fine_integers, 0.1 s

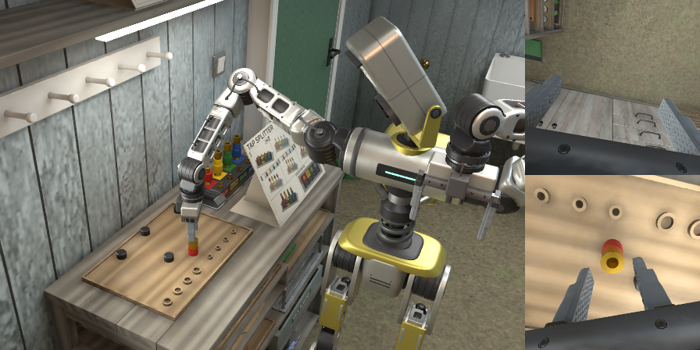R 189 -535 908, 0 0 -100, 91 41 0, 46. L 381 136 1311, 0 0 -100, 0 100 0, 110. Base. Camera 1250 156 1857, -78 -35 -51, -44 89 6
18947,-53539,90838,-17020,-26389,9,4565,38066,13562,131139,-13,31399,-14,11000,0,0,0

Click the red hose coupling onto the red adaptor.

18937,-53510,88260,-17003,-26383,4,4565,38078,13545,131129,-12,31401,-10,11000,-21,1,0
